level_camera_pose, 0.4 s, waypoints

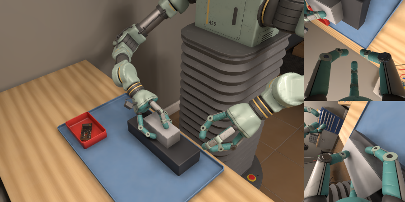R 11 628 643, 56 48 -68, -31 87 37, 51, tips 0 -22 146, 35 19 146, -34 18 146. L 132 546 495, -76 64 -10, 65 75 -12, 33, tips 0 24 146, 21 -13 147, -21 -12 147. Base. Camera 725, -3 62 78, 100 4 0
R503657411556548432469587537051t500500500i500500500m500500500 L533637374424564490565575488033t500500500i500500500m500500500 B500500500

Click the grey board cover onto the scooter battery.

R503657411555549433469587537061t500493500i505503500m495503500 L533637374424564490565575488034i499500500
